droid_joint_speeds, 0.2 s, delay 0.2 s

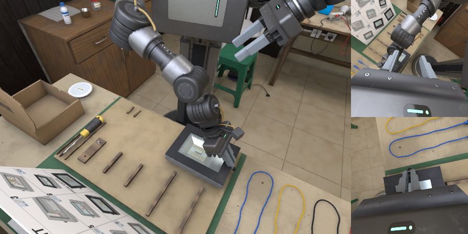R joints 87 -17 -117 61 -31 6 -80, 549 237 69, 14 56 -82, 97 -24 0, 8. L joints 121 56 -92 123 -53 30 -81, 452 176 397, 13 -66 -74, -98 -19 -1, 56. Torso joints 717. Base. Camera 938 155 651, -65 -18 -74, -29 96 3

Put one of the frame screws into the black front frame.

[0.00, 0.00, 0.00, 0.00, 0.00, 0.00, 0.00, 0.82, 0.00, 0.00, 0.00, 0.00, 0.00, 0.00, 0.00, 0.49, 0.000, 0.000, 0.000, 0.00]
